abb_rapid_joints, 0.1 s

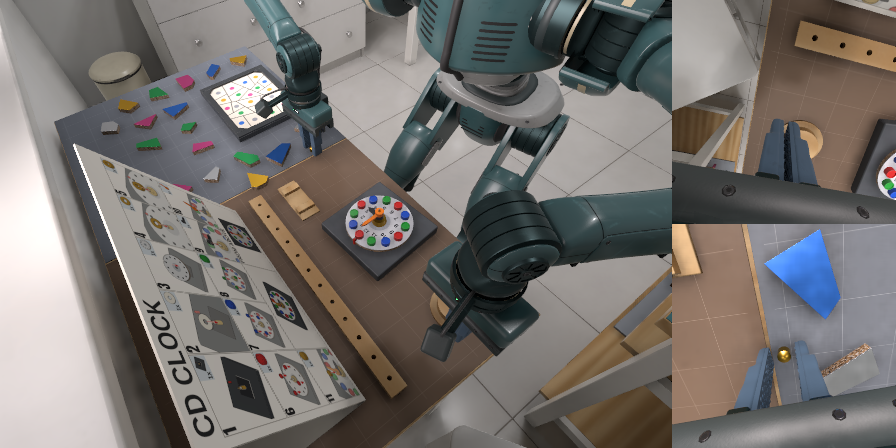R joints 109 47 -122 128 -90 69 82, 346 -179 773, -1 -1 -100, -8 -100 1, 24. L joints 95 51 -90 89 -88 93 -152, 509 289 858, 1 0 -100, -17 -99 0, 3. Torso joints 254. Base. Camera 719 321 1332, -38 -45 -81, -71 70 -6
T_ROB_R: MoveAbsJ [109.2,47.0,-121.9,127.6,-89.8,68.8,81.7], vmax, fine, tool0;
T_ROB_R: g_MoveTo 23.5;
T_ROB_L: MoveAbsJ [94.7,51.1,-90.0,89.3,-87.6,93.4,-151.7], vmax, fine, tool0;
T_ROB_L: g_MoveTo 3.3;
Set_torso [253.8];
Set_base [0.0,0.0,0.0];

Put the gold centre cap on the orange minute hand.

T_ROB_R: MoveAbsJ [109.3,47.5,-121.8,127.9,-89.9,68.5,81.5], vmax, fine, tool0;
T_ROB_R: g_MoveTo 0.0;
T_ROB_L: g_MoveTo 6.7;
